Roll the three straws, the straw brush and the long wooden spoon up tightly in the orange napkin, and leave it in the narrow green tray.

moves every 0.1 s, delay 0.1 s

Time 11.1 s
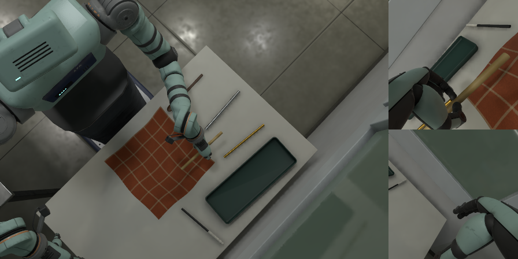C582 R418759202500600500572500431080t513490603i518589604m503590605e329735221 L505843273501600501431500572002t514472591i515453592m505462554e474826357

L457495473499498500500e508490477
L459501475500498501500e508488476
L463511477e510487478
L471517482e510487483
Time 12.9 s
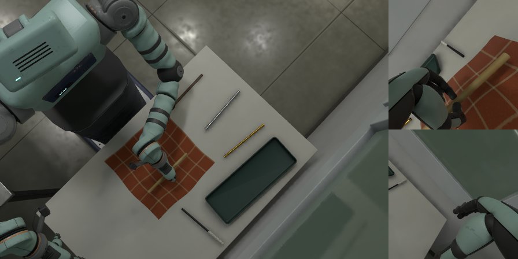C582 R418759202500600500572500431080t513490603i518589604m503590605e329735221 L477850255500600500428500569002t514472591i515453592m505462554e479819343

L500509501
L500518502499500500500
L499519502
L499516502
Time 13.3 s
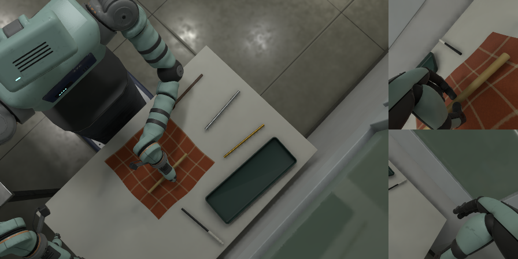C582 R418759202500600500572500431080t513490603i518589604m503590605e329735221 L477856255500600500428500569002t514472591i515453592m505462554e478820344

L499512501
L500509501
L500504501i501505497
hold
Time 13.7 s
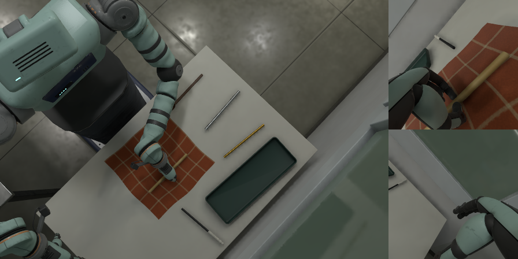C582 R418759202500600500572500431080t513490603i518589604m503590605e329735221 L476861255500600500428500569002t514472590i515453592m505462554e478820344

hold
Lt500498500i500502499
Lt500499500i500500501
Lt500501500i500499500
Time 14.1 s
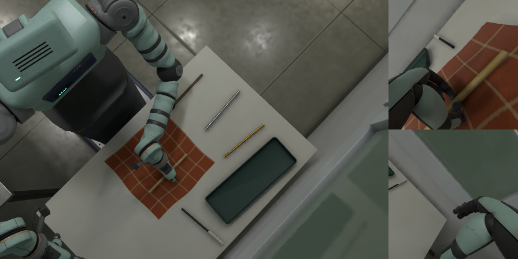C582 R418759202500600500572500431080t513490603i518589604m503590605e329735221 L476861255500600500428500569002t514472590i515453592m505462554e478820344

Lt500502500i500498500
Lt500503500i500497500
Lt500504500i500497500
Lt500504500i499497500
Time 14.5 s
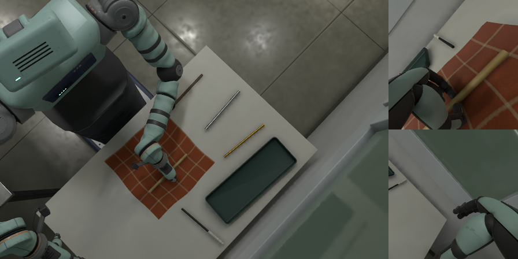C582 R418760202500600500572500431080t513490603i518589604m503590605e329735221 L476862255500600500428500569005t514474590i515451592m505462554e478820344

Lt500501500i499496499m500501503
Lt500499500m500501505
Li500498500m500501506
Lm500500505
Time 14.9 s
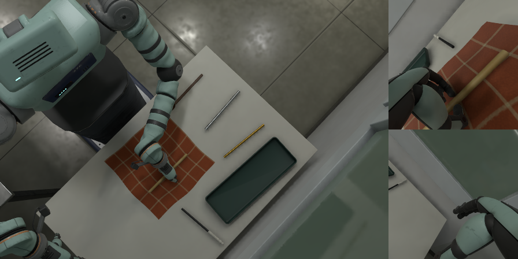C582 R418759202500600500572500431080t513490603i518589604m503590605e329735221 L476862255500600500428500569008t514476590i515446591m505463558e478820344

hold
L500493501m500500502
L500482501e504497498
L501475502e505496498
